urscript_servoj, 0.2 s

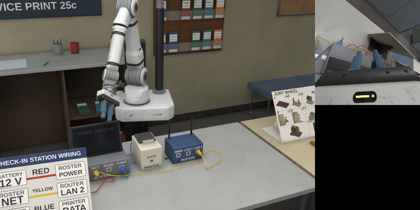R joints 27 7 144 -39 -24 150, 498 -154 290, 76 -9 -64, 45 -65 62, 30. Torso joints 576. Base. Camera 1823 -50 920, -91 9 -40, 10 100 1
servoj([0.4643, 0.1220, 2.5104, -0.6885, -0.4222, 2.6175])
rq_move(185)
set_torso([0.576])
set_base([0.000, 0.000, 0.0000])

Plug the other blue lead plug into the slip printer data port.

servoj([0.5852, 0.0826, 2.5085, -1.1286, -0.3972, 2.7812])
set_base([0.000, 0.000, 0.0001])
